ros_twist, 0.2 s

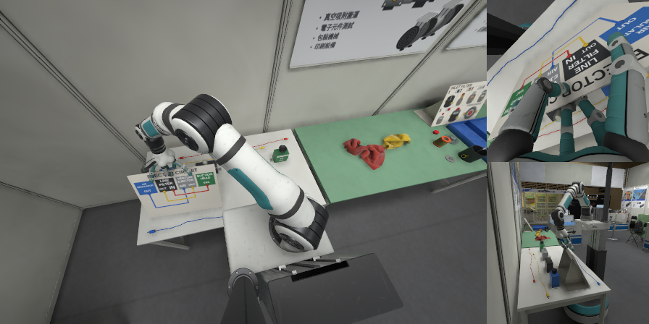R 444 447 251, -26 0 -97, 97 0 -26, 0, tips 0 -9 144, 91 -30 144, 5 3 146, -5 3 146, -91 -30 144. Base. Camera 9 177 976, 50 -11 -86, -21 -98 0

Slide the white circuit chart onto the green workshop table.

twist: {linear: {x: -0.003, y: -0.180, z: 0.000}, angular: {x: 0.00, y: 0.00, z: 0.00}}
gripper: {position: 0.027}
thumb: {thumb_x: 0.000, thumb_y: 0.000, thumb_z: 0.000}
index: {index_x: 0.000, index_y: 0.000, index_z: 0.000}
middle: {middle_x: 0.000, middle_y: 0.000, middle_z: 0.000}
ring: {ring_x: 0.000, ring_y: 0.000, ring_z: 0.000}
little: {little_x: 0.000, little_y: 0.000, little_z: 0.000}
cmd_vel: {linear: {x: 0.000, y: 0.000}, angular: {z: 0.00}}
